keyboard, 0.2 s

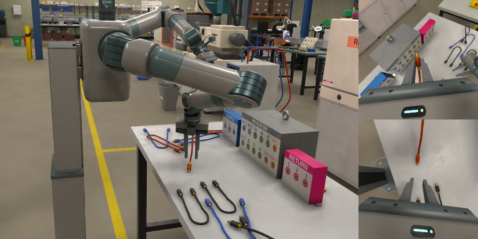R 70 578 1443, 2 98 22, 99 0 -12, 31. L 208 313 1648, 56 77 -30, -48 0 -88, 17. Base. Camera 1544, 1 28 96, 100 -3 0

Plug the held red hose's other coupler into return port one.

R> a11 f12 w37 i1 L> d3 r5 w5 x17
